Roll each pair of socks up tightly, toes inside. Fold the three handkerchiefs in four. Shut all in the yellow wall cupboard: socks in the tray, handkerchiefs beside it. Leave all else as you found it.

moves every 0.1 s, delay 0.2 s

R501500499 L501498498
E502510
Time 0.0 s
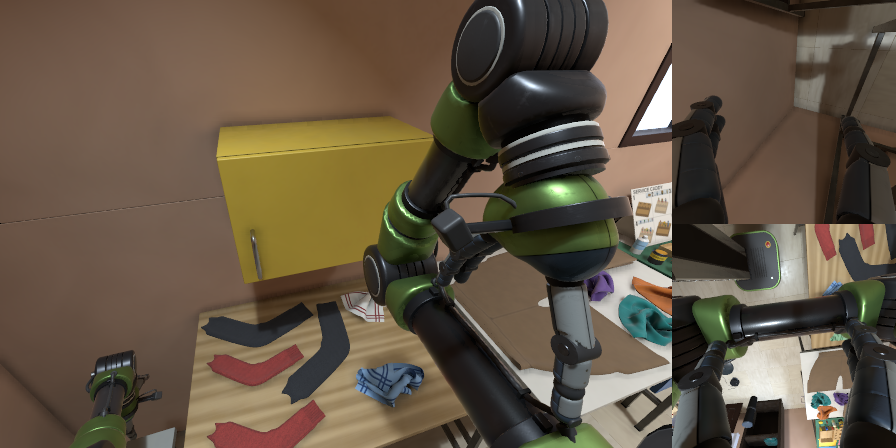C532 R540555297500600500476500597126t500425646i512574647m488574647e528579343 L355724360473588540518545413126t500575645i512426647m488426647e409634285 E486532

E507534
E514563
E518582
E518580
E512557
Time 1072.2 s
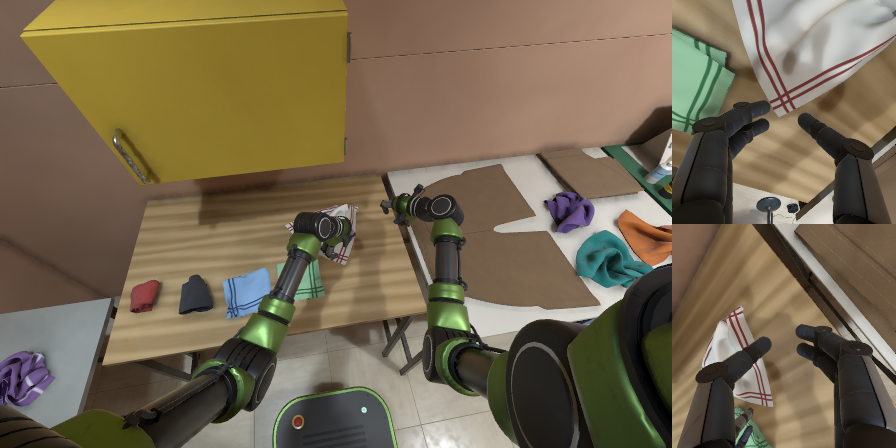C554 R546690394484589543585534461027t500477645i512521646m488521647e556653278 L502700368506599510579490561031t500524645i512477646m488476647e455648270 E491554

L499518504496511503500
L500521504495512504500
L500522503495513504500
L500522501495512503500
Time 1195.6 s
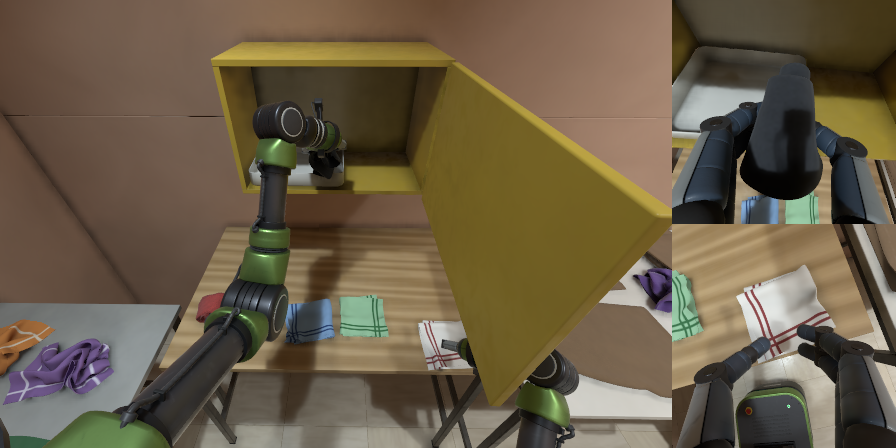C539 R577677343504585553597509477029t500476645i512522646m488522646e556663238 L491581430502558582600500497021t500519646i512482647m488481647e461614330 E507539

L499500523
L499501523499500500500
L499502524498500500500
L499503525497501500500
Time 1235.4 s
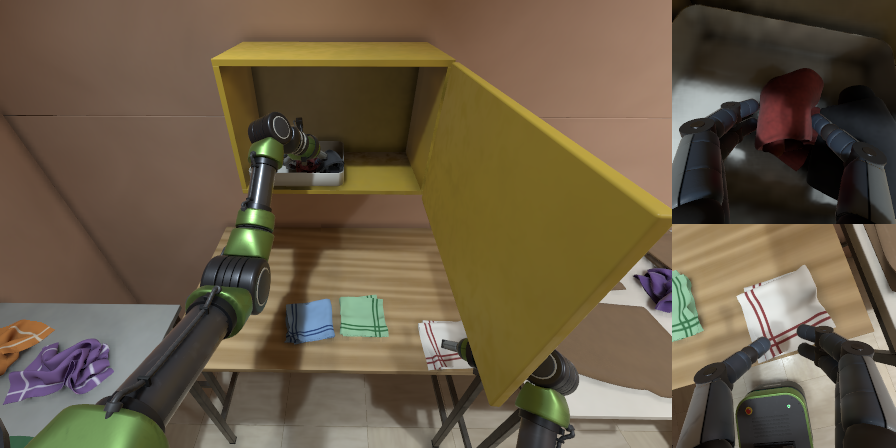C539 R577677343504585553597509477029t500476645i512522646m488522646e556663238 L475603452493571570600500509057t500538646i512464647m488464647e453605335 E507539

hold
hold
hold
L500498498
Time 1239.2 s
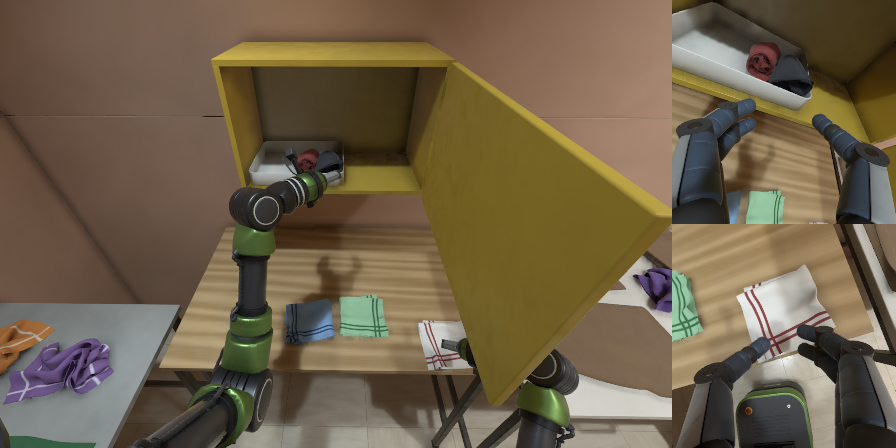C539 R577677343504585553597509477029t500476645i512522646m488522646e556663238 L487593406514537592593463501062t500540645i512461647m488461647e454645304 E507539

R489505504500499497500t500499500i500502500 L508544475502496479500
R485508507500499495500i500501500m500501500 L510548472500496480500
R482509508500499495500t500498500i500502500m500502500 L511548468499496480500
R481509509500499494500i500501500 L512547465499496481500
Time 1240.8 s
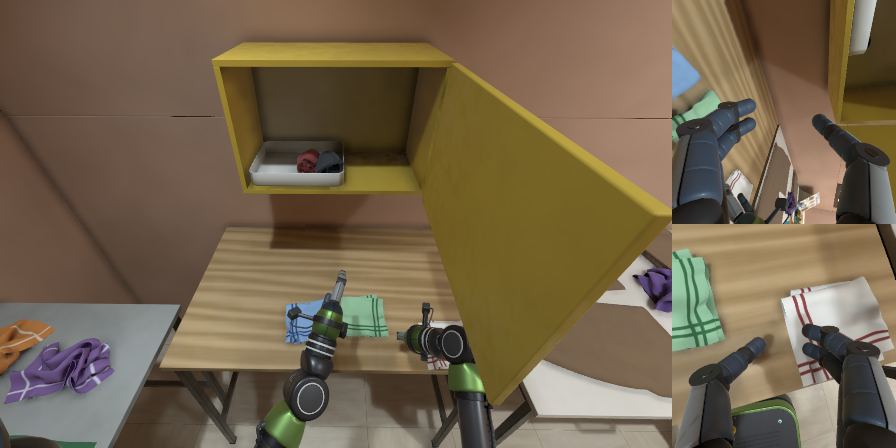C539 R555686357520583552598487483039t500471645i512528647m488528646e555663242 L499643361517522596527405516062t500540645i512461647m488461647e436662237 E507539

R476499516 L511548466494497495500
R476499516497499501500 L509548466494497496500
R476500516497499501500 L507548465495497497500
R476499516497498502500 L504548464495496497500
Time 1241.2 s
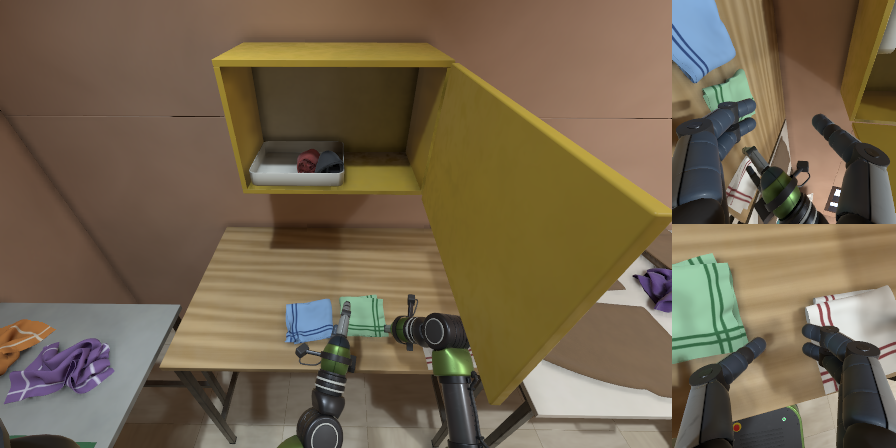C539 R547686363519585550598487485040t500471645i512528647m488528646e554662249 L503658350516526595518405523062t500540645i512461647m488461647e429661234 E507539

R476499516 L503547463495496498500
R477499516498498501500 L502546462496495498500
R477499516497499501500 L504544460497494497500
R478499516497499501500 L510541459499492496500
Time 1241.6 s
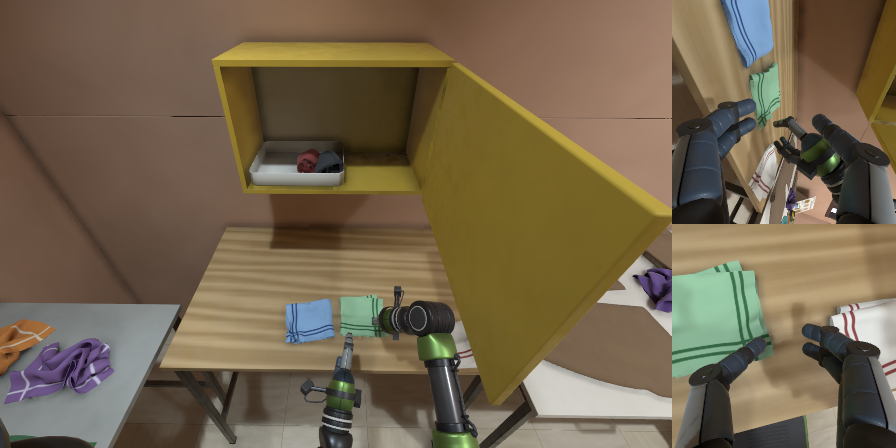C539 R540686368517586547598488487040t500471645i512528647m488528646e553661256 L505675338513531594514405529062t500540645i512461647m488461647e423660235 E507539

R478500515497499501500 L518538459500492495500t500497500i500503500m500503500
R479500515497499501500 L525533458500492494500t500496500
R479500514497499502500 L529527459501493494500t500497500
R480501514495499502500 L523517469t500497500i500503500m500503500
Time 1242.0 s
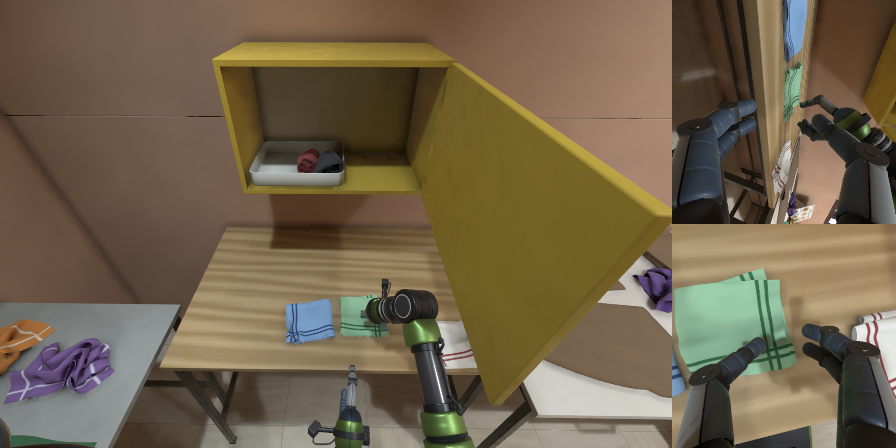C540 R534687370516588544599488488040t500471645i512528647m488528646e553660259 L510689321507531595507405531060t500539645i512462647m488462647e426661238 E507539

R481502513494499502500 L513508482500497498500t500500501i500500499m500501500
R481503513493499502500 Lt500501500
R482504512494499502500 Lt500501500i500499500
R483504511494499502500
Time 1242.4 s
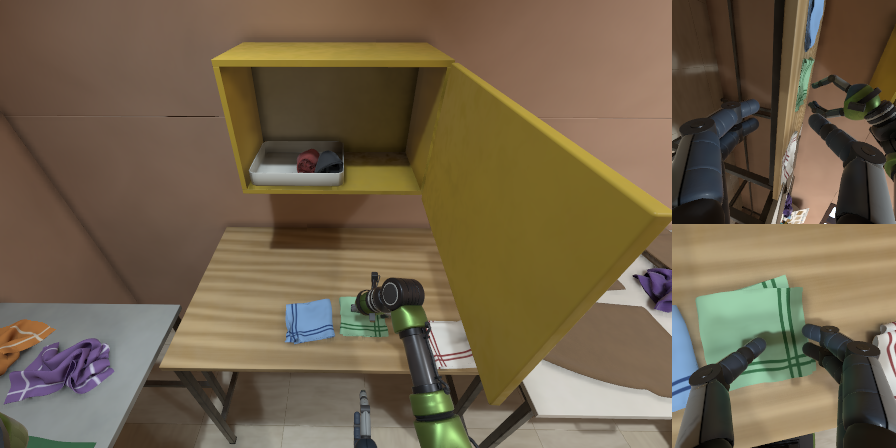C539 R525688378514591539599490490040t500471645i512528647m488528646e548656271 L514694316503530595501405530055t500537646i512465647m488464647e432663248 E507539

R485503510495499502500
R489502507496499502500
hold
hold
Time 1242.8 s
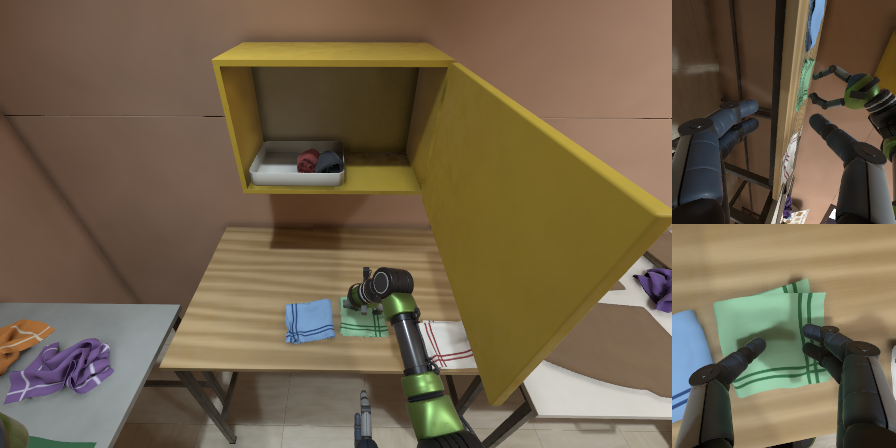C539 R520689382511594533599491491040t500471645i512528647m488528646e546652278 L514694315503531595501405531056t500537646i512464647m488464647e433663248 E507539

hold
hold
R499499503498499500500
R498500507496498501500
R497500510495498501500
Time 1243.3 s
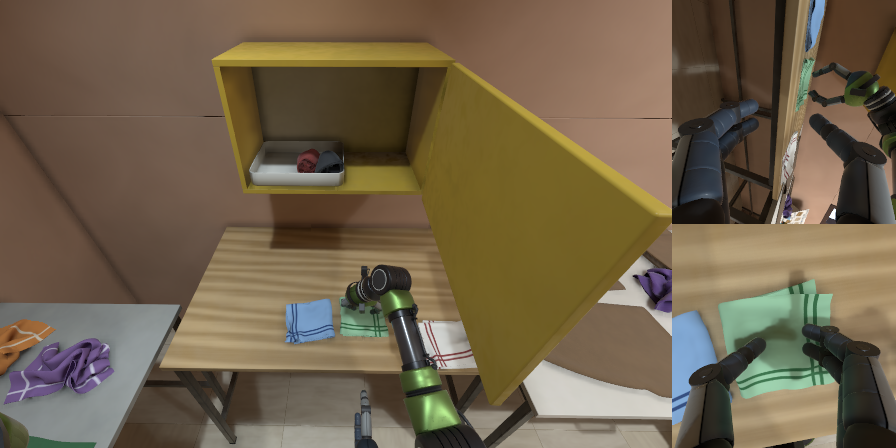C539 R519689383510594532599492492040t500471645i512528647m488528646e546651280 L514694315503531595501405531056t500537646i512464647m488464647e433663248 E507539

R497502511494498502500
R498503511493498502500
R499504510493498502500
R500507508494498501500
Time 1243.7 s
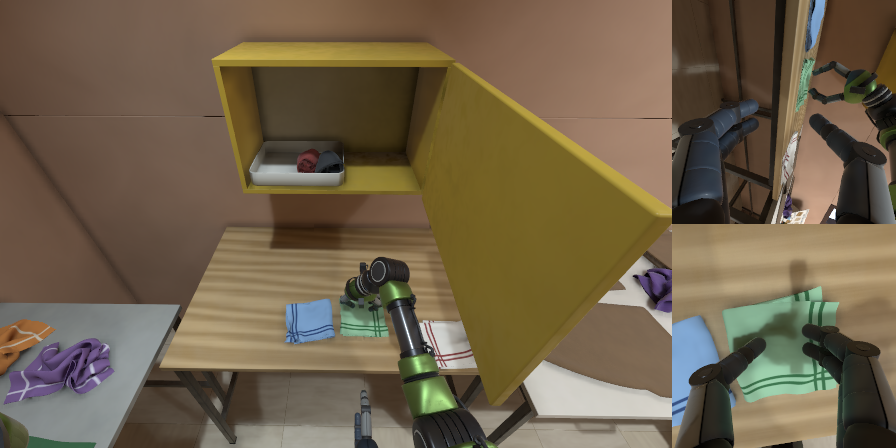C539 R518690386508596526600493495040t500471645i512528647m488528646e545648285 L514694315503531595501405531056t500537646i512464647m488464647e433663248 E507539

R500510506496499501500
hold
R500504501
hold
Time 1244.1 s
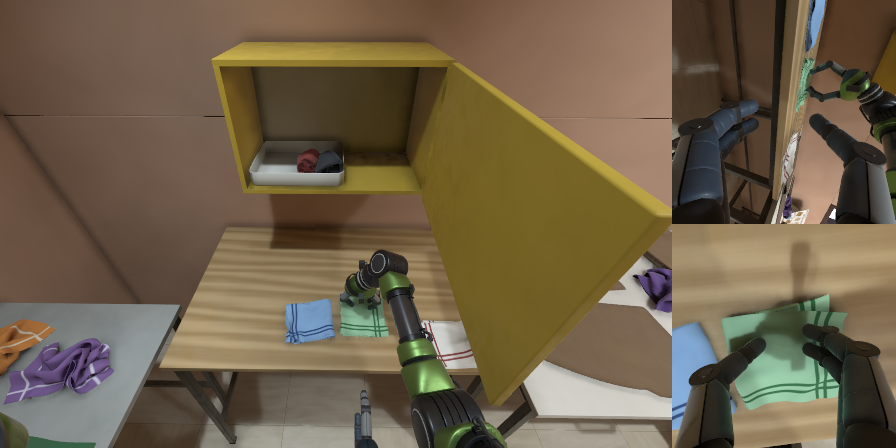C539 R518693389507598520600494497040t500471645i512528647m488528646e545644291 L514694315503531595501405531056t500537646i512464647m488464647e433663248 E507539

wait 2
R500500499
R500501499
R500502499
hold
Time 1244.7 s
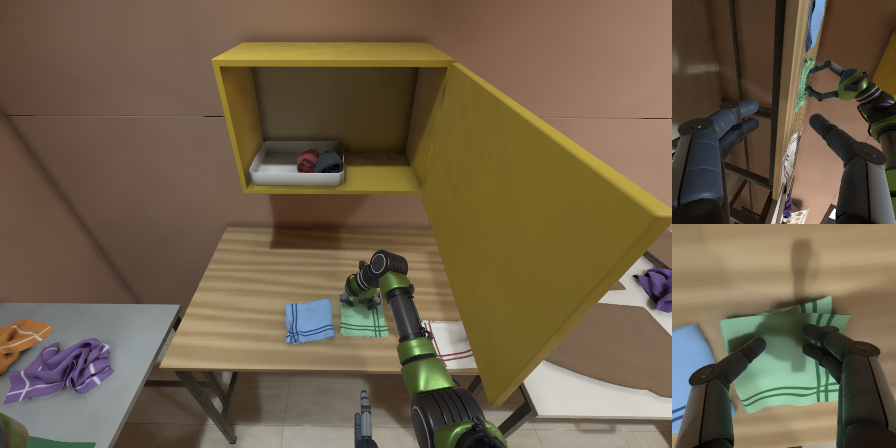C539 R518694389506598520600494497040t500471645i512528647m488528646e545643292 L514694315503531595501405531056t500537646i512464647m488464647e433663248 E507539

R500502498
R500502495
R500502492
R500502489
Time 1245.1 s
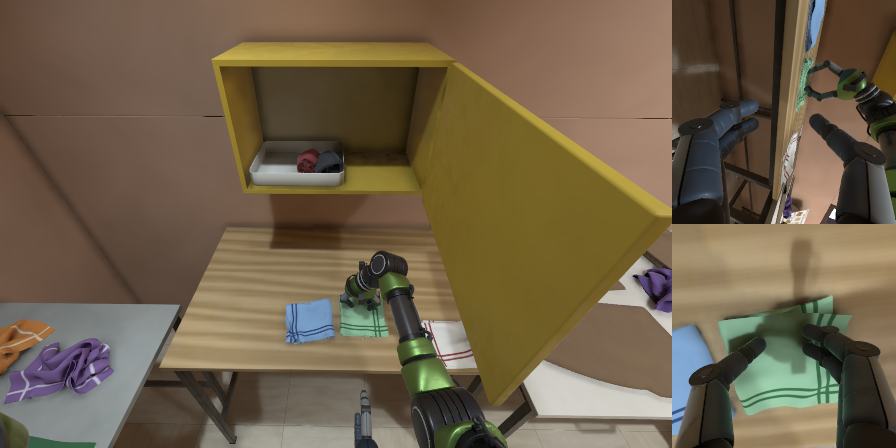C539 R518694389506598520600494497040t500471645i512528647m488528646e545643292 L514694315503531595501405531056t500537646i512464647m488464647e433663248 E507539

R500502487
R500502486t500499501
R500501485
R500501483
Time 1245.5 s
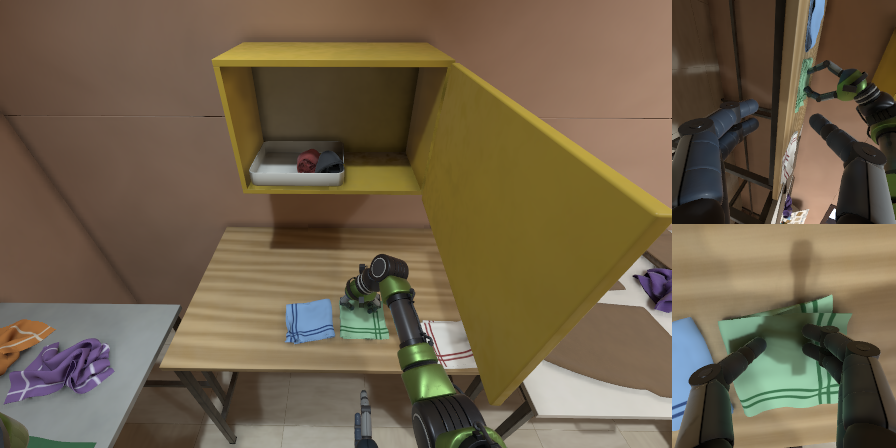C539 R518695386506598520600494497039t500472645i512528647m488528646e545645289 L514694315503531595501405531056t500537646i512464647m488464647e433663248 E507539

R500502482
R500502481
R500502480
R500502479
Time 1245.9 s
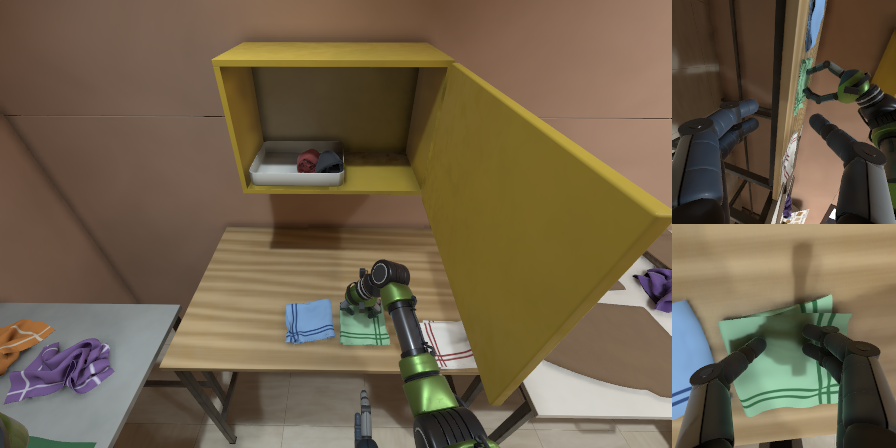C539 R518695382506598520600495497039t500472645i512528647m488528646e546648285 L514694315503531595501405531056t500537646i512464647m488464647e433663248 E507539

R500502479t500498500
R500502479
R500502478
R499501478t500499501
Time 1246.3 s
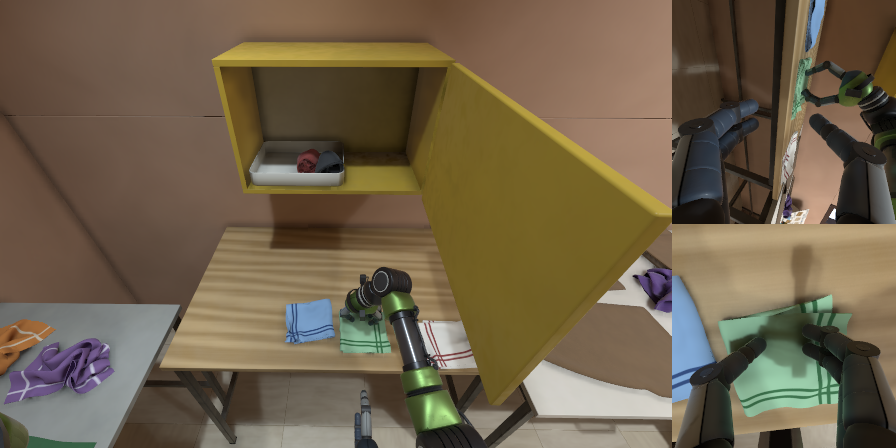C539 R518695376506598520600495497039t500471645i512528647m488528646e546652280 L514694315503531595501405531056t500537646i512464647m488464647e433663248 E507539

R499502478t500499501
R499502479
R500502479
R500502479
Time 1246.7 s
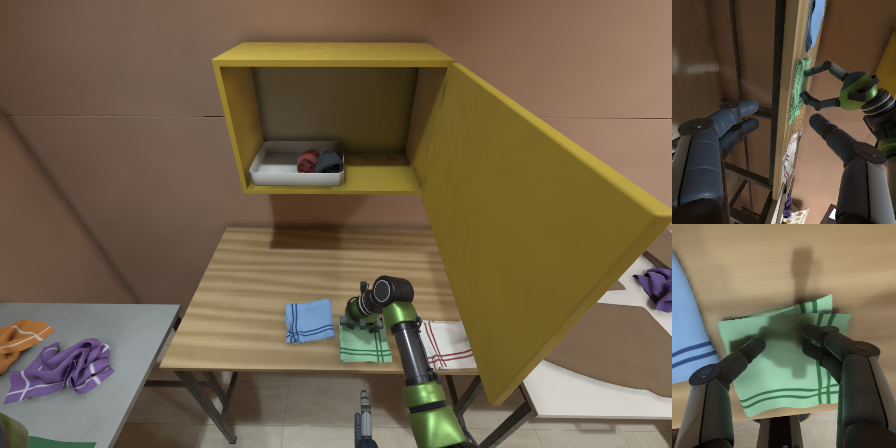C539 R517695369506598520600495497040t500471646i512528647m488528646e547655274 L514694315503531595501405531056t500537646i512464647m488464647e433663248 E507539

R500502480
R500502481
R500502482
R500502482
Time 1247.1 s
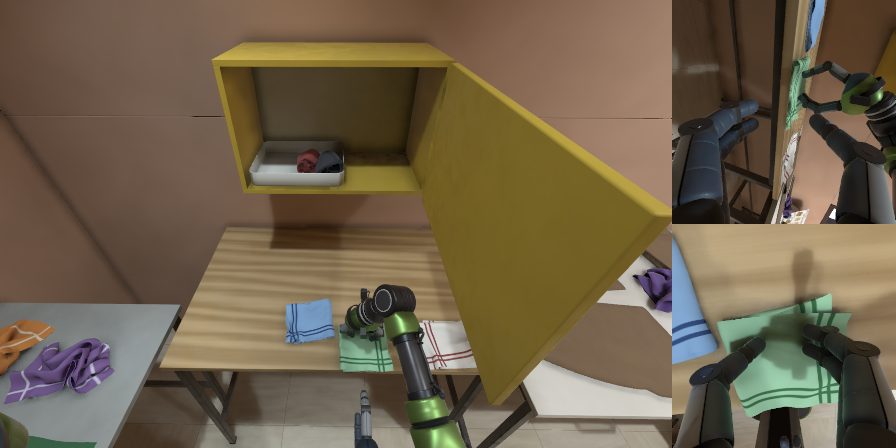C539 R517695363506598520600495497040t500471646i512528647m488528646e548657268 L514694316503531595501405531056t500537646i512464647m488464647e433663248 E507539

R500502483
R500501485
R500501487
R500502489
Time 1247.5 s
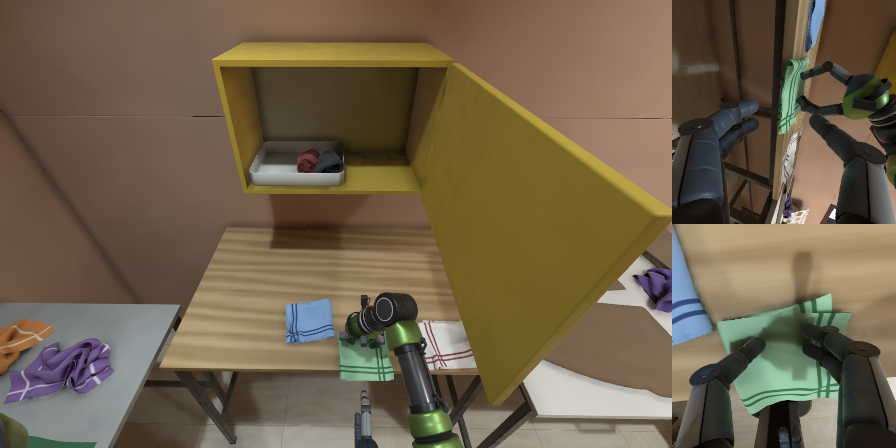C539 R517695358506598520600495497040t500471646i512528647m488528646e548659264 L514694316503531595501405531056t500537646i512464647m488464647e433663248 E507539

R500502491t500500499
hold
hold
hold
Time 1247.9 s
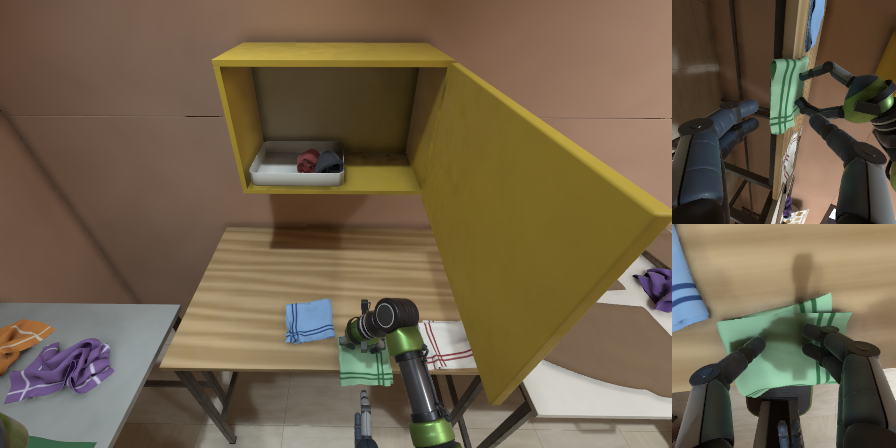C539 R517695354506598520600495497040t500471646i512528647m488528646e549660261 L514694316503531595501405531056t500537646i512464647m488464647e433663248 E507539

Rt500500501
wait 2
L502504507
L503508514t500503500i500498500m500497500
L504512520
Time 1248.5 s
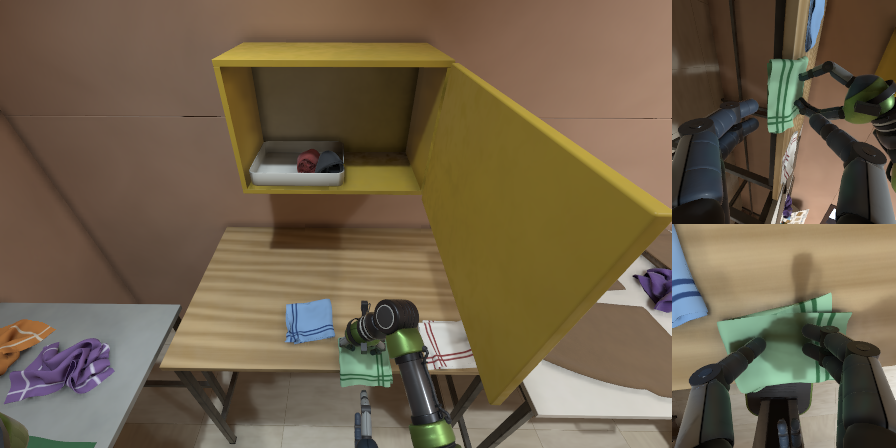C539 R517695354506598520600495497039t500471645i512528647m488528646e549660260 L514694316503531595501405531056t500537646i512464647m488464647e433663248 E507539

Rt500499501 L504513522t500502500i500498500
L504513522
L503512522i500499500
L502509522
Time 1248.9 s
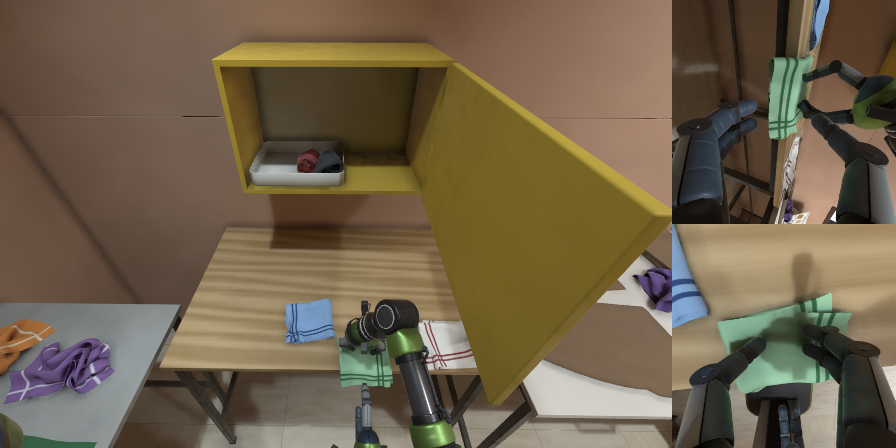C539 R517695354506598520600495497039t500471646i512528647m488528646e549660260 L516697321503531595501405531060t500540646i512462647m488462647e436663248 E507539

Rt500499500 L502506522
L501504521
L500502521
L500501518
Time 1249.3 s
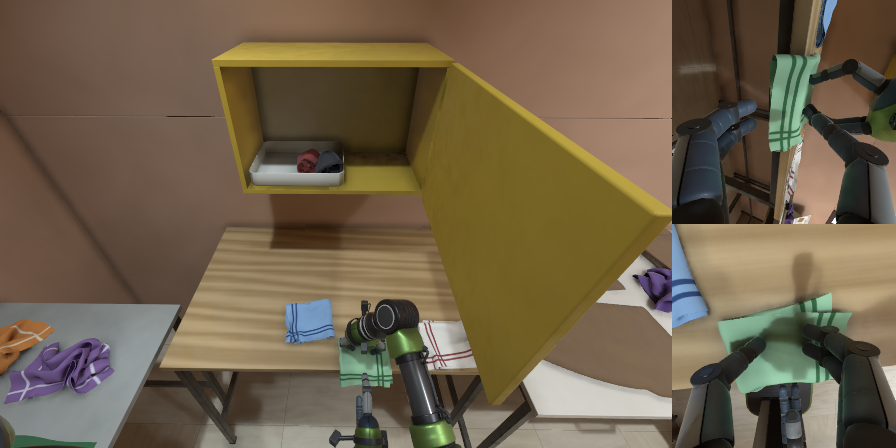C539 R517695354506598520600495497039t500471646i512528647m488528646e549660260 L517701329503531595501405531061t500540646i512462647m488462647e440663248 E507539

L500500514
L501499511
L500499509
L500497506
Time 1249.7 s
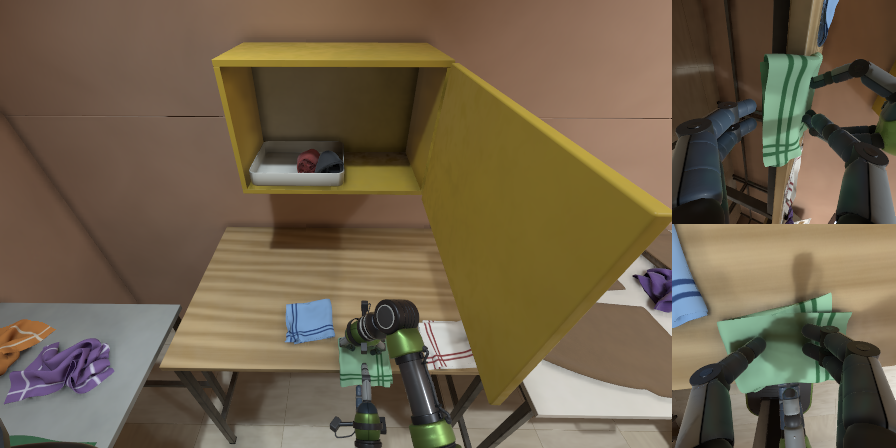C539 R517695354506598520600495497040t500471646i512528647m488528646e549660260 L517702335503531595501405531061t500540646i512462647m488462647e443663248 E507539

L500496503t500496500i500503500m500503500
L500494500
L500494498t500497500i500503500m500503500
L500494498t500498500
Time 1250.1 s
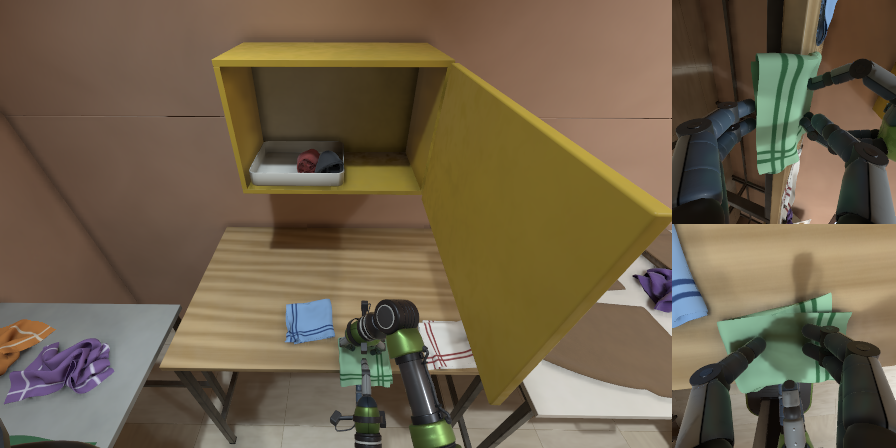C539 R517695354506598520600495497040t500471646i512528647m488528646e549660260 L517701338503531595501405531060t500539646i512462647m488462647e443663249 E507539

L500494498t500494499i500505499m500505499
L499494498t500495500i500505500m500505500
L499494498t500495500i500505500m500505500
L500495498t500496500i500504500m500505500
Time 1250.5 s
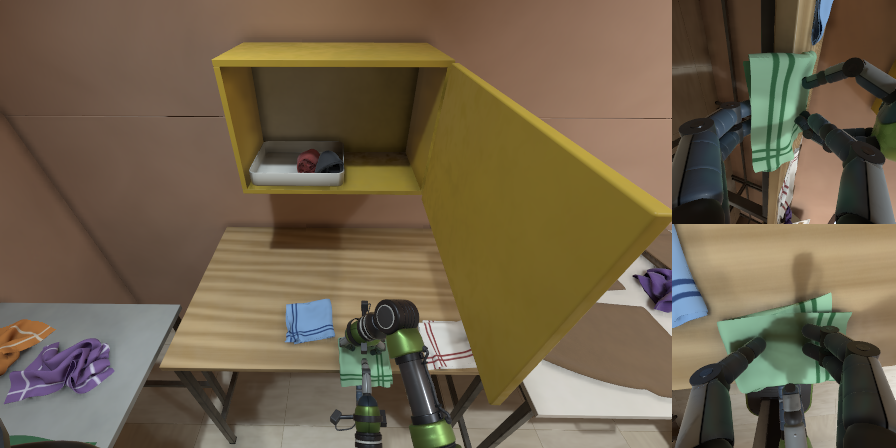C539 R517695354506598520600495497040t500471646i512528647m488528646e549660260 L517699338503531595501405531052t500535645i512465647m488465647e443663248 E507539

L500496498t500498500i500501500m500501500
L500497498t500494499i500504499m500504499
L500497498t500495500i500505500m500505500
L500497497
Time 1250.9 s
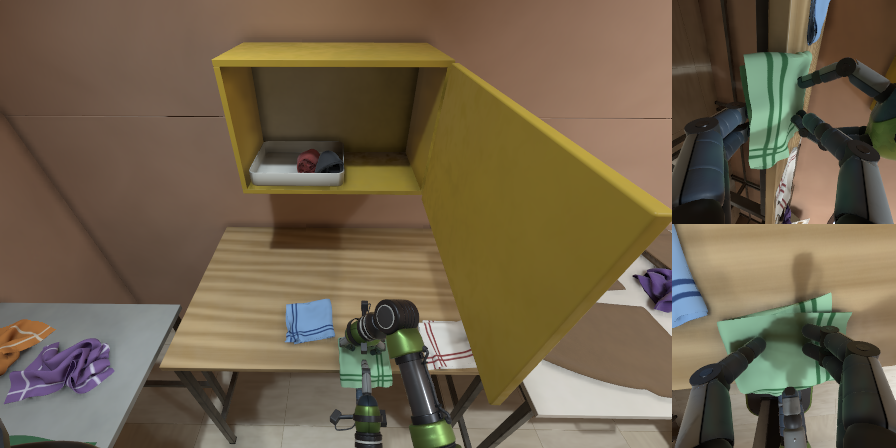C539 R517695354506598520600495497040t500471646i512528647m488528646e549660260 L517698337503531595501405531042t500529645i512470646m488471647e442663248 E507539

Lt500496501i500504501m500504501
Rt500498500 L500497497t500496500i500504500m500504500
Lt500495500i500505500m500505500
L500498498t500496500i500505500m500505500
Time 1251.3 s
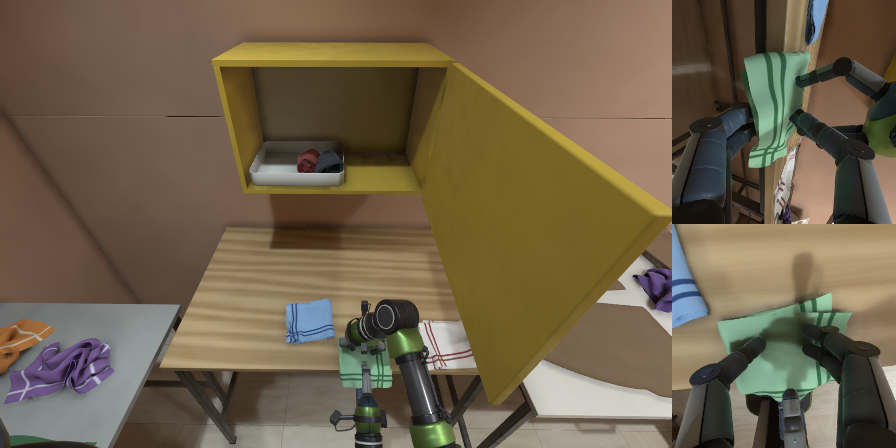C539 R517695354506598520600495497040t500471646i512528647m488528646e549660260 L517697337503531595501405531032t500524645i512475646m488475647e441663248 E507539

Rt500499500 L500500497t500495500i500505500m500505500
Lt500496500i500505500m500505500
L500501497t500495500i500505500m500505500
L500501497t500496500i500505500m500505500
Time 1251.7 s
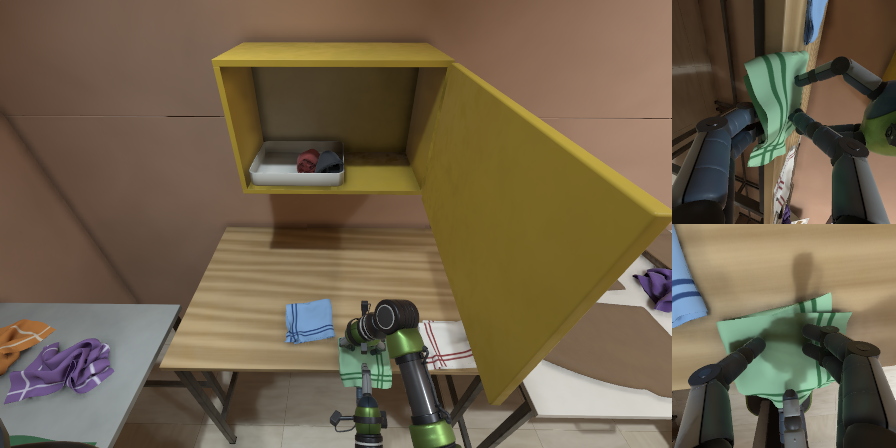C539 R517695354506598520600495497040t500471645i512528647m488528646e549660260 L517696336503531595501405531022t500519645i512480647m488480647e441663248 E507539

L500501497i500505500m500505500
Lt500497499i500503499m500503499
Lt500493497i500506498m500506498
Lt500490496i500507497m500507497
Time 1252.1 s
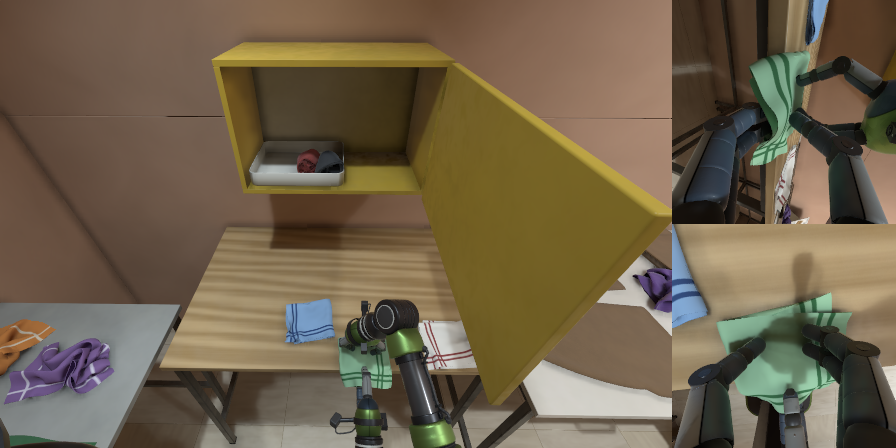C539 R517695354506598520600495497040t500471645i512528647m488528646e549660260 L517697335503531595501405531011t500514645i512485647m488486647e441663248 E507539

Rt500499501m500501501 Lt500491497i500507498m500507498
hold
Lt500495498
Lt500494497i500505498m500505498
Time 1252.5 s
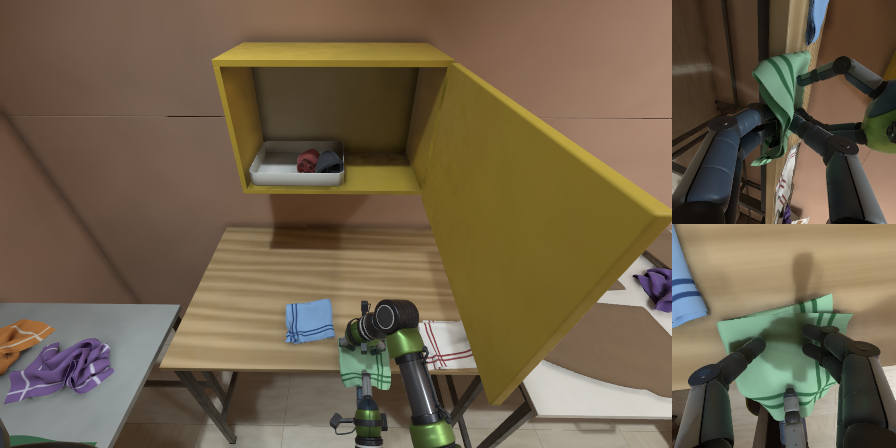C539 R517695354506598520600495497040t500471645i512528647m488528646e549660260 L517697335503531595501405531000t500507643i512491645m488491645e441663248 E507539

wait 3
Lt500494498
Rm500501500
hold
hold
Lt500495498i500504499
Lt500500499i500501500m500501500
Lt500505501i500497501m500497501
Lt500507502i500496501m500495501
Rt500499500 Lt500507502i500495501m500495501
Li500497501m500497501
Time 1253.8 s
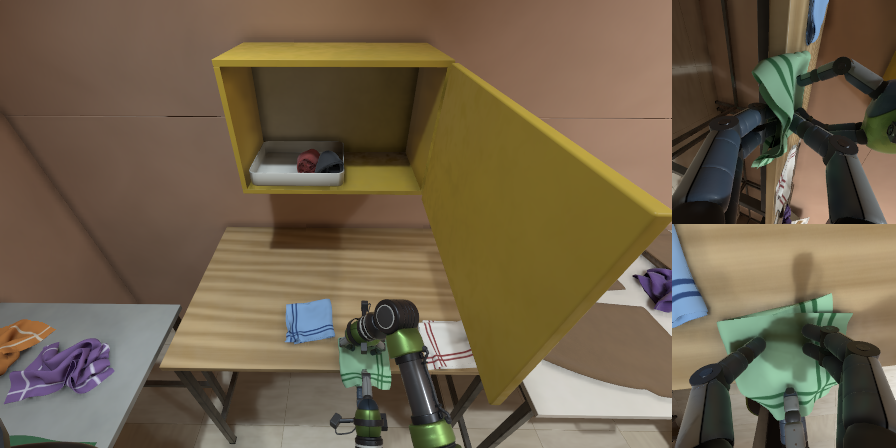C539 R517695354506598520600495497040t500471646i512528647m488528647e549660260 L517697335503531595501405531001t500509644i512491645m488491646e441663248 E507539

Rm500500499 L500499500t500504500i500496500m500496500
Lt500503500i500497500m500497500
hold
L500499500
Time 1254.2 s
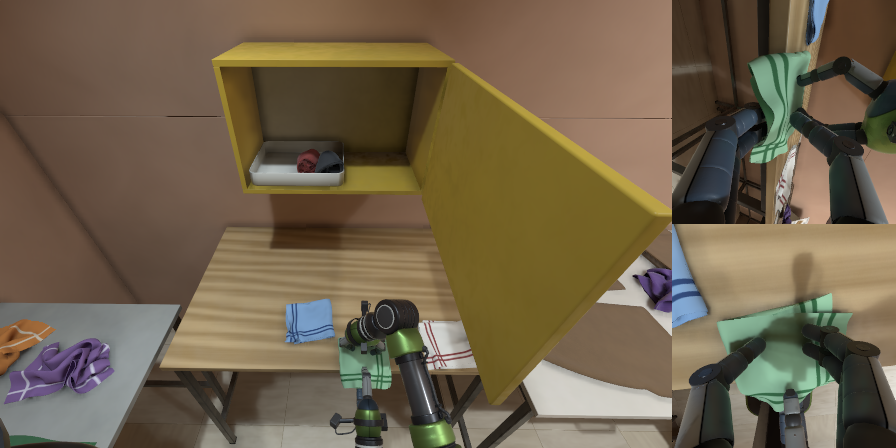C539 R517695354506598520600495497040t500471645i512528647m488528647e549660260 L517697335503531595501405531012t500516645i512486646m488486647e441663248 E507539

Rm500500501 Lt500503500i500497500m500497500
L499499500
L499499500
hold
Lt500503500i500497500m500497500
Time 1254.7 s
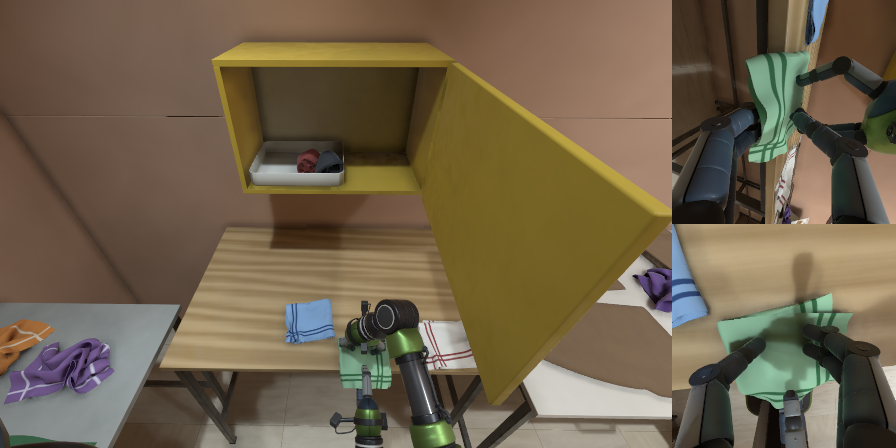C539 R517695354506598520600495497040t500471645i512528647m488528647e549660260 L517697335503531595501405531020t500519645i512482646m488482646e441663248 E507539

L500501499
L500502498t500505500i500495500m500495500
Rt500499501 L500503498
L500503498t500505500i500495500m500495500
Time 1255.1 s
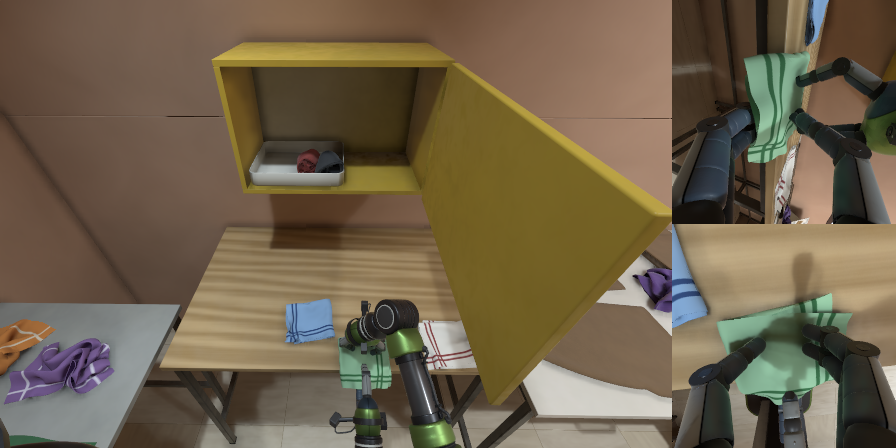C539 R517695354506598520600495497040t500471645i512528647m488528647e549660260 L517697335503531595501405531026t500522645i512479646m488479646e441663248 E507539

L500503498i500496500m500496500
L500503498t500505500i500495500m500495500
Rm500501500 L500503498i500496500m500496500
L500503499t500505500i500495500m500495500
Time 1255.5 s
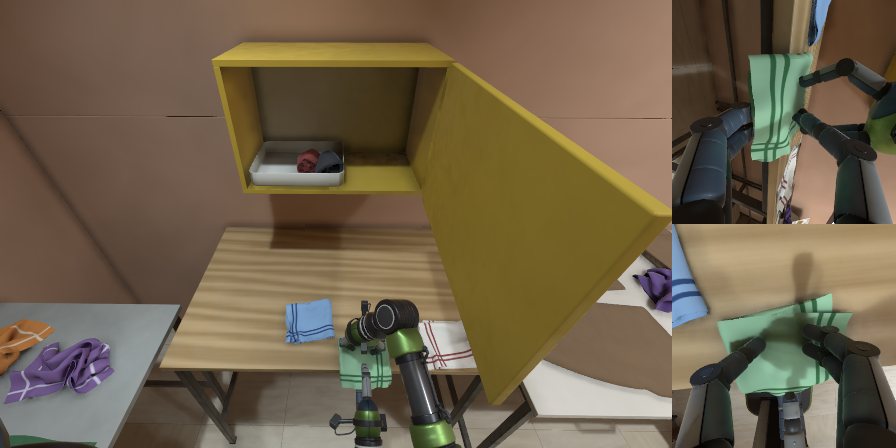C539 R517695354506598520600495497040t500471646i512528647m488528647e549660260 L517698335503531595501405531036t500527645i512474646m488474647e441663248 E507539

Rt500499500 L500503499i500496500m500496500
L500504498t500505500i500495500m500494500
L500504498i500496500m500496500
L500504497t500505500i500494500m500494500
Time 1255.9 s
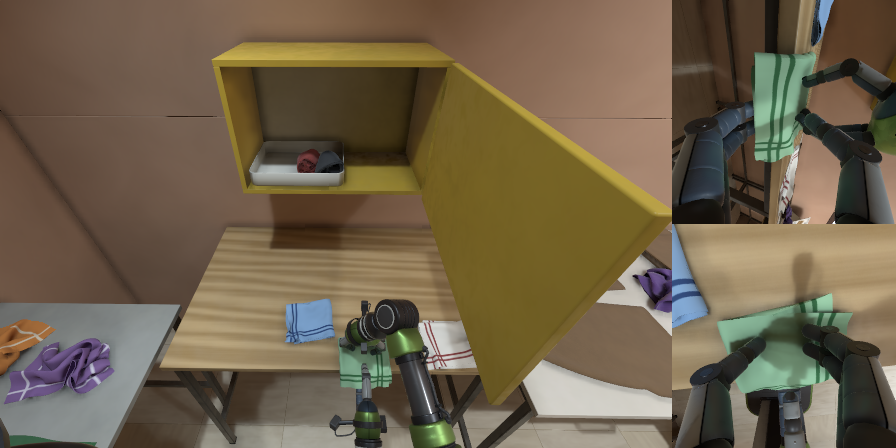C539 R517695354506598520600495497040t500471646i512528647m488528647e549660260 L517699335503531595501405531047t500532645i512469647m488469647e441663248 E507539

L500504497t500504500m500496500
L500505497t500506500i500494500m500495500
L500505498t500504500m500496500
L500505498t500505500i500495500m500495500
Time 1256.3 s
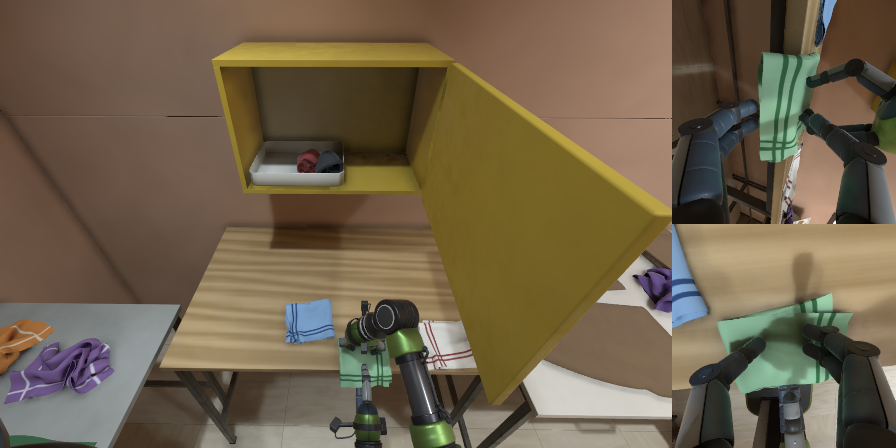C539 R517695354506598520600495497040t500471646i512528647m488528647e549660260 L517701334503531595501405531057t500538645i512463647m488463647e442663248 E507539

L500505497m500496500
L500505497t500505500i500495500m500494500
L500505497t500504500i500496500
L500505497t500506500i500494500m500494500
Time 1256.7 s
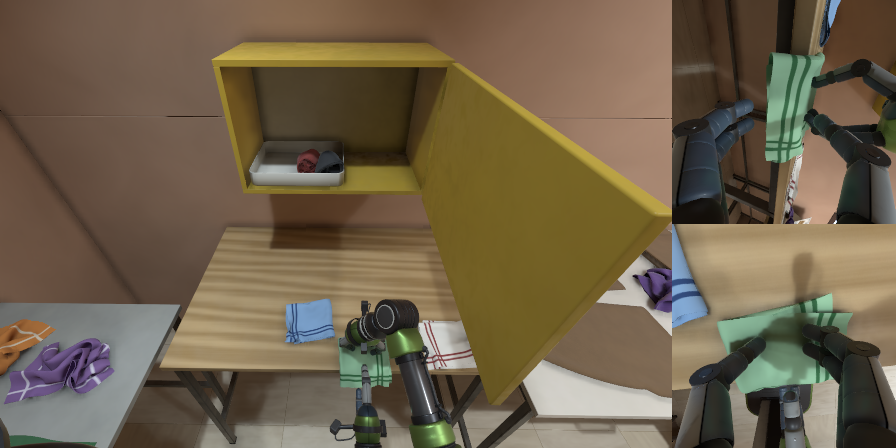C539 R517695354506598520600495497040t500471645i512528647m488528647e549660260 L517703333503531595501405531067t500543645i512458647m488458647e442663248 E507539

L500505497t500504500m500496500
Rm500500499
hold
hold
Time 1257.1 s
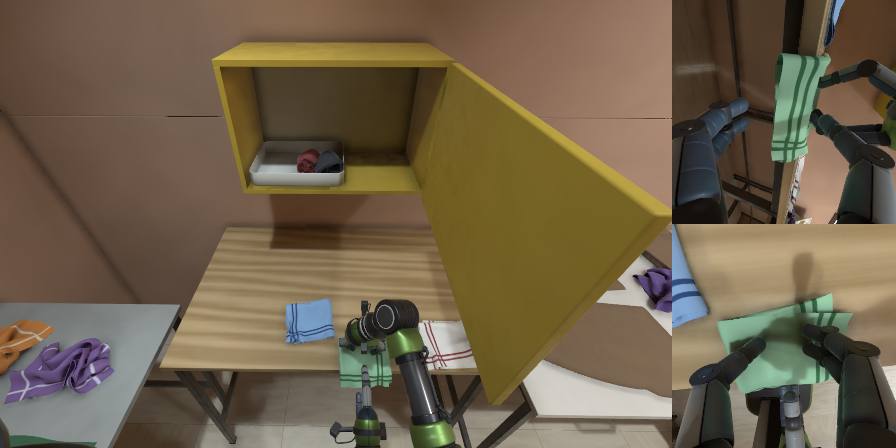C539 R517695354506598520600495497040t500471645i512528647m488528647e549660260 L517704333503531595501405531079t500548645i512453647m488453647e443663249 E507539

Rm500500501
Rm500500501
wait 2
R500502498
R500501496
R500501493
R500501492
R500502492 L500500499
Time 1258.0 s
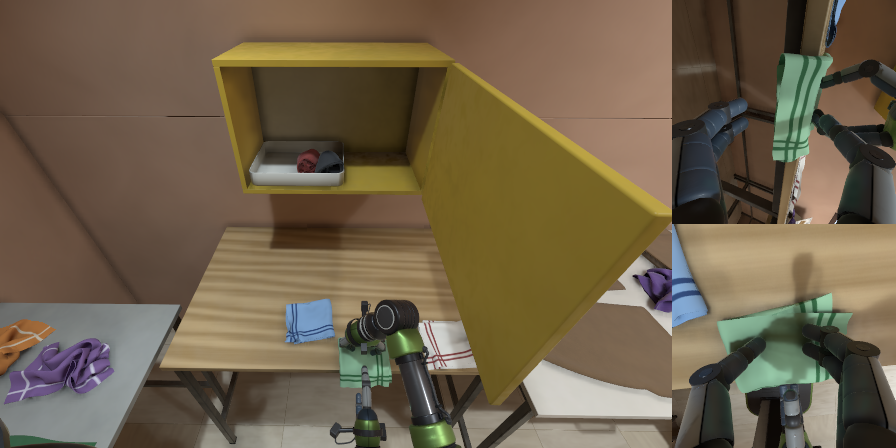C539 R517695353506598520600495497040t500471645i512528647m488528647e549660260 L517705333503531595501405531080t500549645i512452647m488452647e443663249 E507539

R500501492
R500501493
hold
hold
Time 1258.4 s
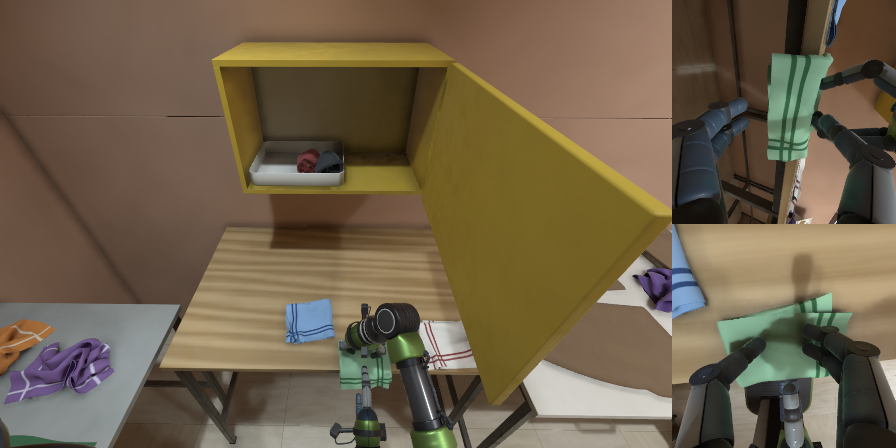C539 R517695351506598520600495497040t500471645i512528647m488528647e549660258 L517705333503531595501405531080t500549645i512452647m488452647e443663249 E507539

hold
hold
hold
L499499502503500500500
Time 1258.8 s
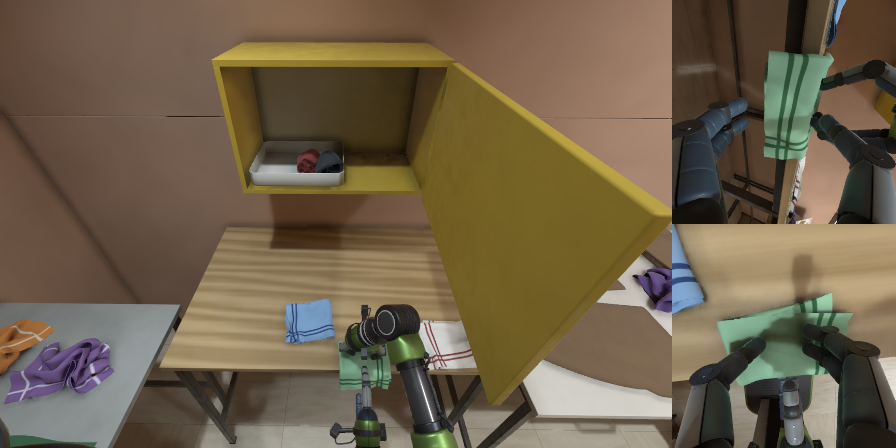C539 R517695350506598520600495497040t500471645i512528647m488528647e549661257 L517705333503531595501405531080t500549645i512452647m488452647e443663249 E507539

L499498505506500500500
L498497508508500500500
L499497508509500500500
L499497510
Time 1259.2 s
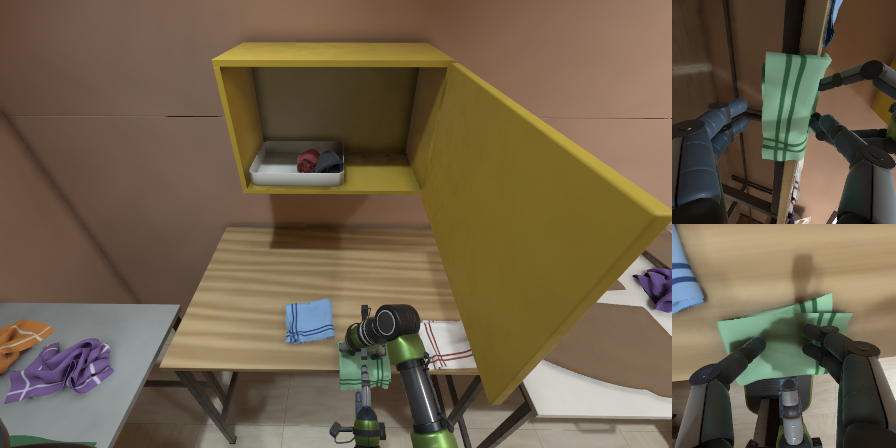C539 R517695350506598520600495497040t500471645i512528647m488528647e549661257 L516704334503527596501404527080t500549645i512452647m488452647e444663249 E507539

L500497511
L500496513t500496500i500503500m500503500
L500496512
L500495508t500497500i500502500m500502500
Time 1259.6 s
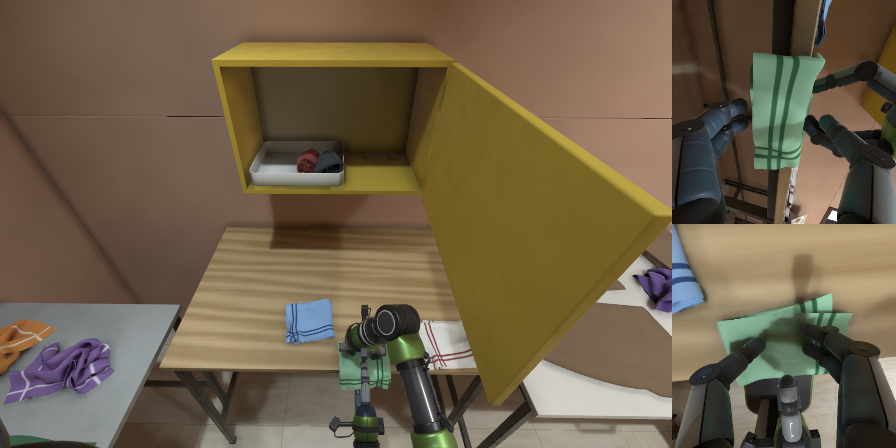C539 R517695350506598520600495497040t500471645i512528647m488528647e549661257 L516703337503521598501402521080t500549645i512452647m488452647e447663250 E507539

L500493504t500494500i500505500m500505500
L500492500t500499500i500501500m500501500
L500492499t500496500i500503500m500503500
L500492498t500497500i500503500m500503500
